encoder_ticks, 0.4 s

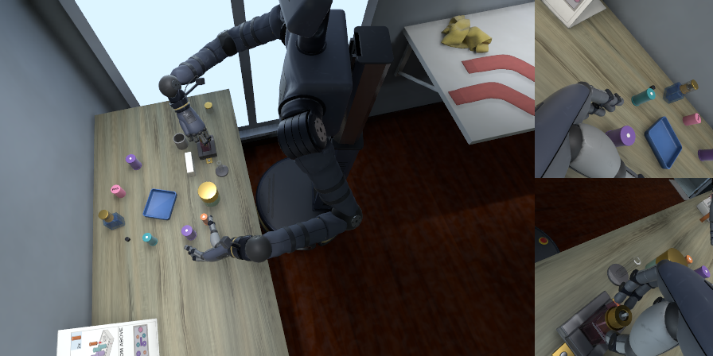R joints 54 17 -63 90 89 -86 -64, 425 24 93, 0 -1 -100, -61 80 -1, 33, tips 15 22 124, 24 70 125, 7 70 125, -10 40 65, -21 39 59. L joints -33 19 48 126 72 -58 61, 373 416 147, 64 -70 -32, -58 -71 40, 96, tips 15 12 123, 21 -106 124, 4 -106 125, -13 -107 122, -28 -104 102. Torso joints 716. Base. Camera 120 673 1107, 5 -43 -90, -100 -4 -3
2665,2245,1327,3068,3057,1064,1317,33,15,22,124,24,70,125,7,70,125,-10,40,65,-21,39,59,1675,2260,2595,3477,2866,1383,2743,96,15,12,123,21,-106,124,4,-106,125,-13,-107,122,-28,-104,102,716,0,0,2048

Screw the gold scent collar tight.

2795,2146,1176,2901,3194,915,923,20,15,30,124,24,65,125,7,63,125,-10,40,65,-21,39,59,1675,2259,2594,3477,2866,1383,2742,96,15,12,123,21,-106,124,4,-106,125,-13,-107,122,-28,-104,102,716,0,0,2048
